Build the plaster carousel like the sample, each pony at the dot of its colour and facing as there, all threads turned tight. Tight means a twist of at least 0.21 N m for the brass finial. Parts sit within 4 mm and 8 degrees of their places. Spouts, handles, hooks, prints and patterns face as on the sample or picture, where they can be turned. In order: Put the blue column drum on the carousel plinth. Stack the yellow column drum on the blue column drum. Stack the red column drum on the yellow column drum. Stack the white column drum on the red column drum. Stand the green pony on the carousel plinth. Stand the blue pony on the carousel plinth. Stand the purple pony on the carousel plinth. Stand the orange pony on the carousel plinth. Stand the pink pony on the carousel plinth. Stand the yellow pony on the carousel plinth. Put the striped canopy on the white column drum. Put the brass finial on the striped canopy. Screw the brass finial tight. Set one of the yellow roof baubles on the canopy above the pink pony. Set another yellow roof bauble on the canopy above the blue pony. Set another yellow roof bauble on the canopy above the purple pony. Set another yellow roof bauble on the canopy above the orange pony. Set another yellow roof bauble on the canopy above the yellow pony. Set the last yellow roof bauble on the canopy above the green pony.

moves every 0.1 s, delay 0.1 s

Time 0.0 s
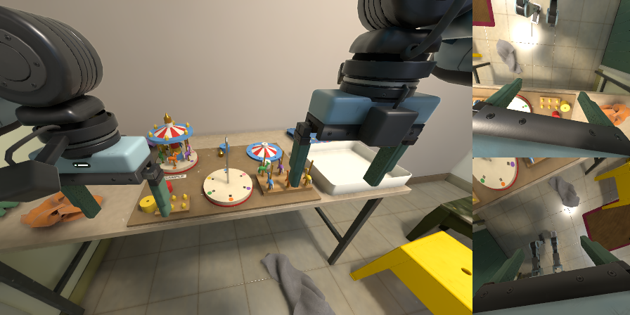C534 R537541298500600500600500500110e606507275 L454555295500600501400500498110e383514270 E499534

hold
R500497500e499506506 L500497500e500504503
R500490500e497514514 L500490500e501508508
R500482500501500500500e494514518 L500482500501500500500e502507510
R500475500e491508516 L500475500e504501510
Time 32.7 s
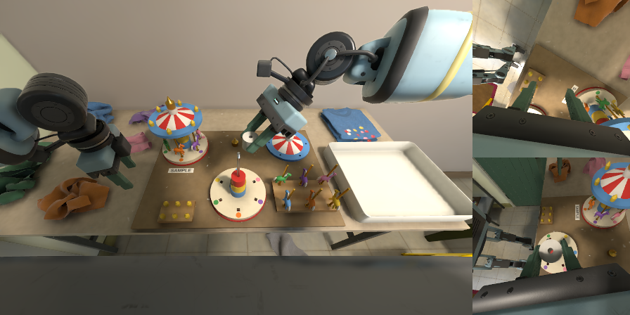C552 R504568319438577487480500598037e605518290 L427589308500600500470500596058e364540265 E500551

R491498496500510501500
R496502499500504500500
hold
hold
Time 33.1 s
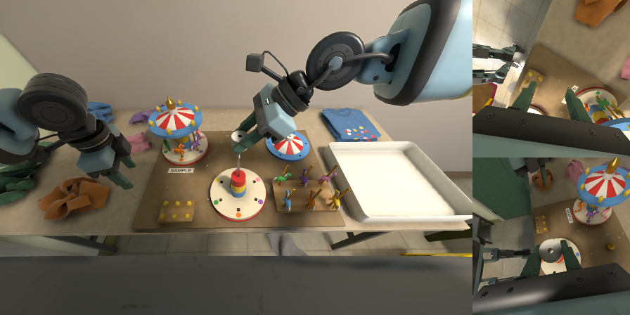C552 R499565316435576499499500600037e604510287 L427589308500600500470500596058e364540265 E500551

hold
R500503500501500500500
R500506500
R499509500501500500500
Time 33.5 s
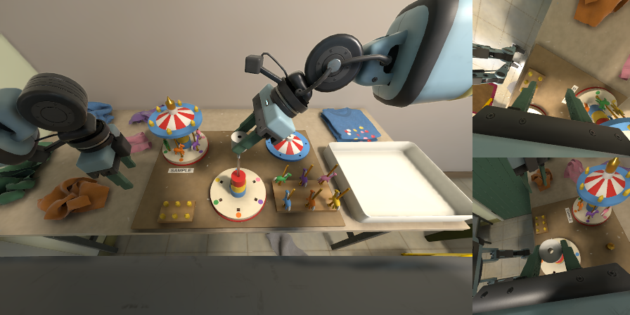C552 R499566316436577500499499600037e604510287 L427589308500600500470500596058e364540265 E500551

R499511500502500500500
R499512500
R500511500
R500513500
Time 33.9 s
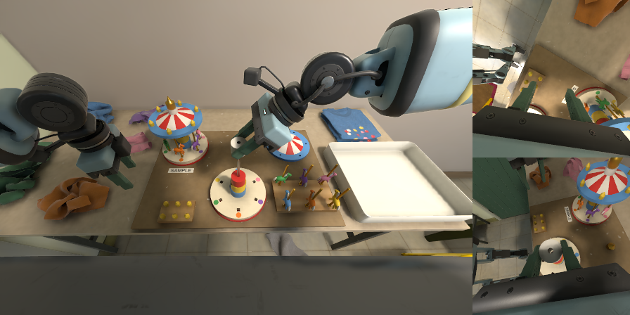C552 R499571316436577501499498600037e603511288 L427589308500600500470500596058e364540265 E500551

R500517499
R500526499
R500532500
R500536500
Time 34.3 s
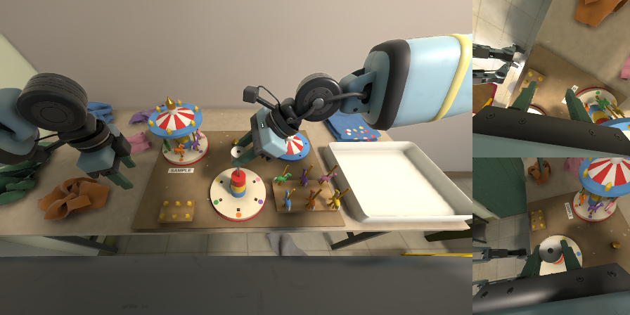C552 R499580316436577501499498600037e602514290 L427589308500600500470500596058e364540265 E500551

R500536500500501501500
R500531500
R500524500
R500516500
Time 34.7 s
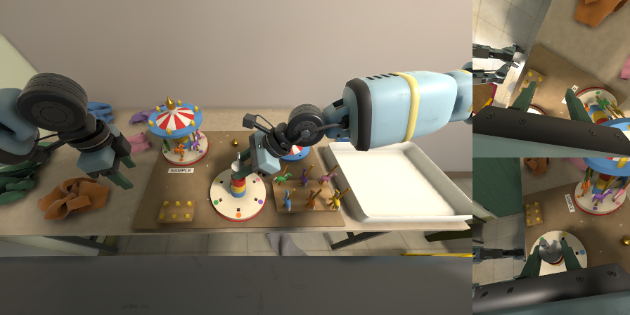C552 R499593316435576501500498600037e600520293 L427589308500600500470500596058e364540265 E500551

R500509500
R500503500
R500501500
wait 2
R500500500500500500515
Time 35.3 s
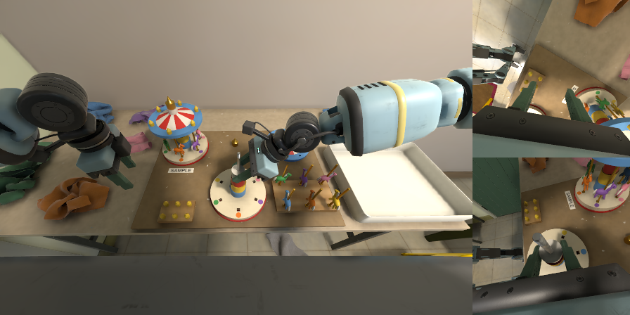C552 R499598316435576502500498600037e599522294 L427589308500600500470500596058e364540265 E500551

hold
hold
hold
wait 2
R504498500
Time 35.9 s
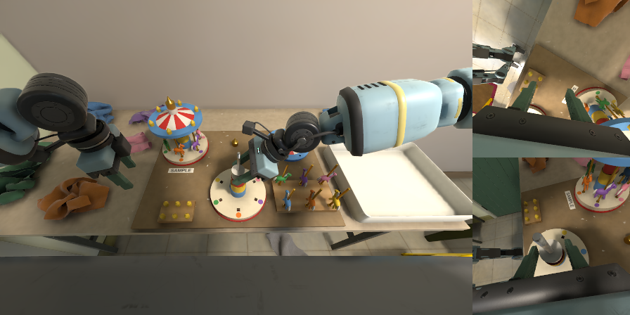C552 R499598316435576502500498600052e599522294 L427589308500600500470500596058e364540265 E500551

R509495500
R516490501
R522487501500499499497
R525488501500494496500
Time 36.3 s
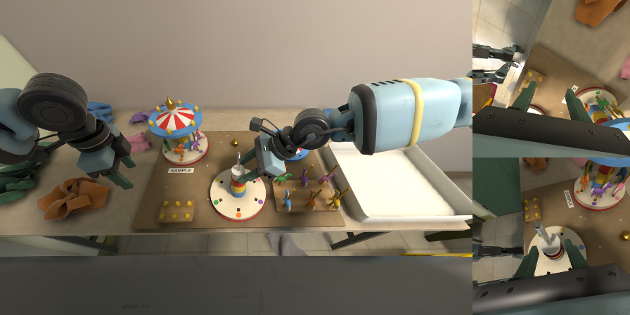C552 R504595316435576502500497600051e603522292 L427589308500600500470500596058e364540265 E500551

R524491501501487493496
R523496501502479489500
R524499502503473486495
R525500503505469484500
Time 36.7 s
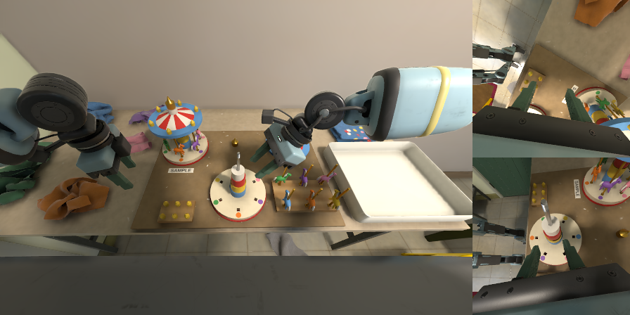C552 R514592317447584489476497597040e609523289 L427589308500600500470500596058e364540265 E500551

R527500504507467484494
R527500505510466484500
R527500507512467485495
R526499508513467487500e492486500
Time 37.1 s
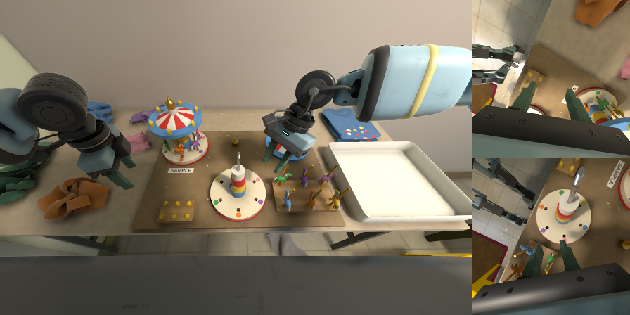C552 R526591318476595481432498574029e604521291 L427589308500600500470500596058e364540265 E500551

R525499509514467489496e496485497
R521500508514471491500
R517500507512477494500
R511504505508485497500
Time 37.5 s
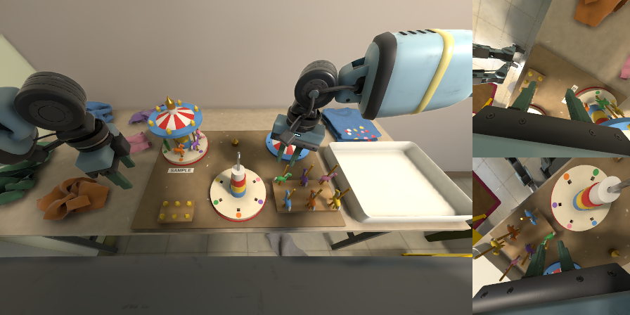C552 R536591322498600494407500536025e602515291 L427589308500600500470500596058e364540265 E500551

R506505503504492499500
R502504501502496499500
hold
R500500500500500500500
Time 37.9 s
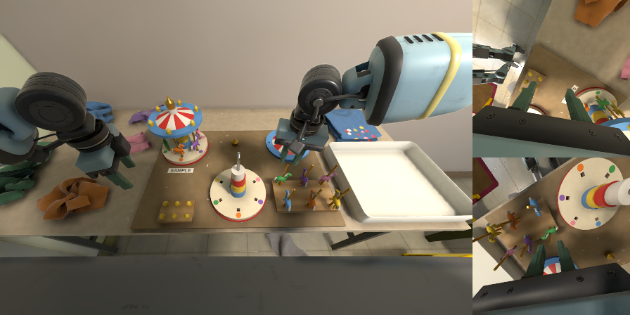C552 R538592323500600500403500525025e603515289 L427589308500600500470500596058e364540265 E500551

hold
R500501500
R500504500
R501509499
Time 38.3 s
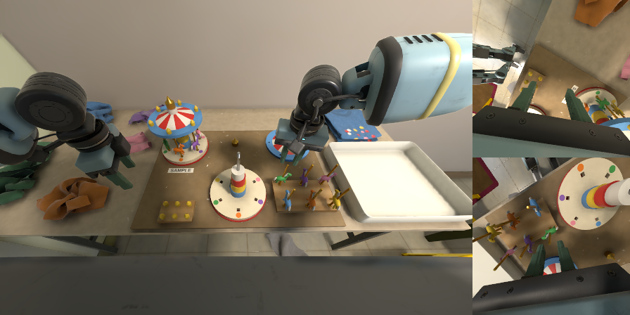C552 R538592323500600500403500525025e603515290 L427589308500600500470500596058e364540265 E500551

R502515498
R502519499
R501517500
R500512500500500500475
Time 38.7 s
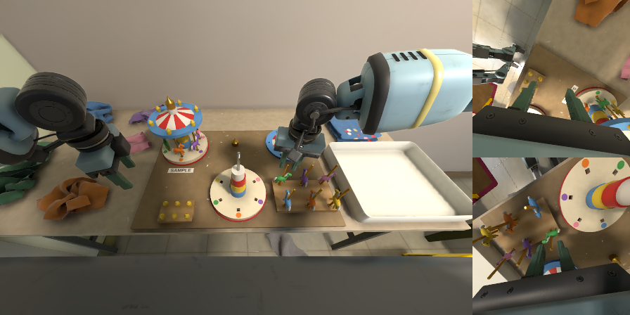C552 R539599322500600500403500525025e604518290 L427589308500600500470500596058e364540265 E500551

hold
R500502499
hold
R500499500
